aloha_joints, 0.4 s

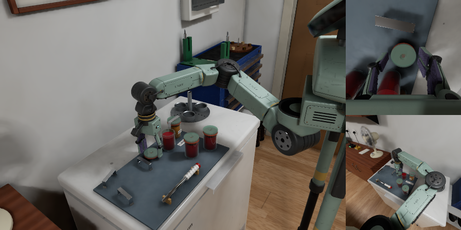R joints 39 108 -86 99 -71 91 -23, 717 112 34, 0 0 -100, 99 -10 0, 69. Torso joints 582. Base. Camera 256 806 659, 40 -77 -50, -90 -43 -6
[0.676, 1.885, -1.504, 1.730, -1.248, 1.586, -0.404, 0.58, 0.582, 0.000, 0.000, 0.000]

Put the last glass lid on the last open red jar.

[0.676, 1.884, -1.505, 1.731, -1.249, 1.585, -0.403, 0.44, 0.582, 0.000, 0.000, 0.000]
